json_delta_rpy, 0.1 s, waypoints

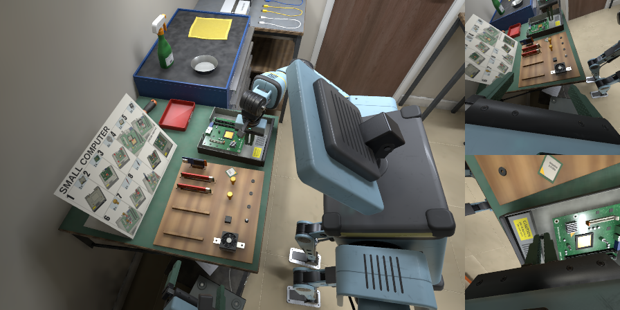R 434 -244 79, 1 1 -100, 100 -6 0, 8. L 471 316 247, 14 -80 -58, -87 18 -46, 110. Base. Camera 374 424 911, 11 -57 -81, -98 -20 0

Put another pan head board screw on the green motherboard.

{"right": {"position": {"x": 9.5, "y": -53.1, "z": 2.0}, "rotation": {"roll": -0.2, "pitch": 0.0, "yaw": -0.1}, "grip": 0.00}, "left": {"position": {"x": 0.4, "y": -0.3, "z": 0.4}, "rotation": {"roll": 0.1, "pitch": 0.0, "yaw": 0.0}}, "base": {"forward": 0.3, "left": 0.6, "turn_left": 0.0}}
